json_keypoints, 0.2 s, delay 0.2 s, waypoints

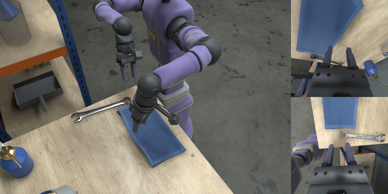R 328 180 1007, 14 42 -89, 98 7 19, 30. L 398 381 995, 17 -1 -98, 89 43 15, 36. Camera 597 753 1661, -32 -54 -78, -86 51 0
{"right": {"points": [311.4, 129.5, 1114.6, 303.5, 178.5, 1002.4, 352.8, 182.2, 1011.9]}, "left": {"points": [377.0, 381.4, 1112.9, 422.9, 392.6, 999.1, 372.9, 368.7, 990.4]}}

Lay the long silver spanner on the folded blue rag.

{"right": {"points": [257.2, 58.9, 1147.0, 234.4, 61.3, 1026.6, 284.4, 67.0, 1027.7]}, "left": {"points": [390.4, 262.2, 1098.0, 441.9, 282.3, 987.9, 417.2, 232.4, 981.5]}}
